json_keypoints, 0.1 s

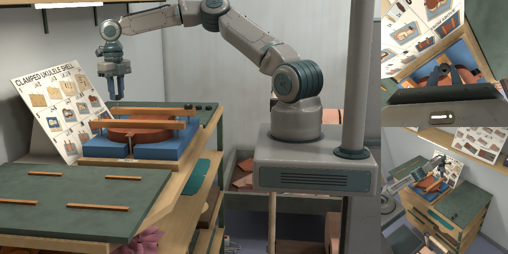R 665 -136 1037, 0 0 -100, -50 -87 0, 27. Base. Camera 104 1244 1346, 20 -94 -28, -98 -20 -4
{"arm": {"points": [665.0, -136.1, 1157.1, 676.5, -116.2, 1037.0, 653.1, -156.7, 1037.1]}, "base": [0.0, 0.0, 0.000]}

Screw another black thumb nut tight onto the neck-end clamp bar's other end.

{"arm": {"points": [665.0, -137.0, 1151.4, 670.2, -128.4, 1031.4, 660.2, -145.7, 1031.4]}, "base": [0.2, 0.0, 0.000]}
